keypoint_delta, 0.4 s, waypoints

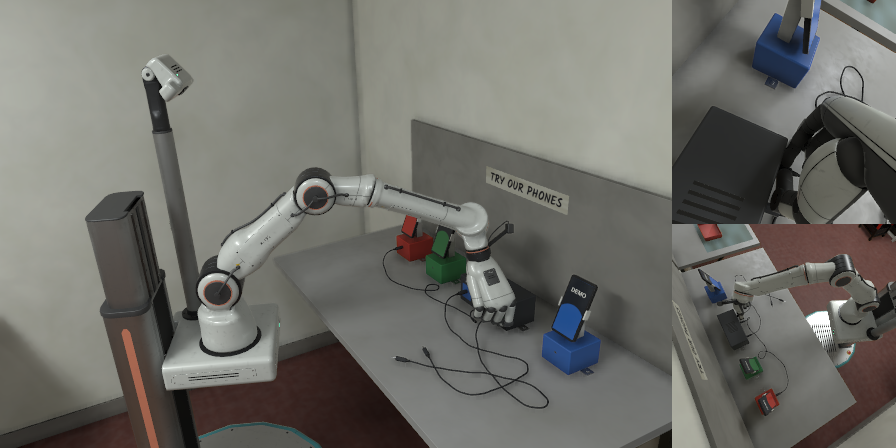R 372 863 1331, 1 93 37, 30 35 -89, 0, tips 23 53 154, 26 78 156, 9 64 89, -14 61 79, -31 60 72. Base. Camera 1697, -3 38 92, 100 7 0

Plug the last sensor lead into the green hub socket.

R498499500498500499499500500t504515492i503485491m500500500r500500500l501500500 B500500500
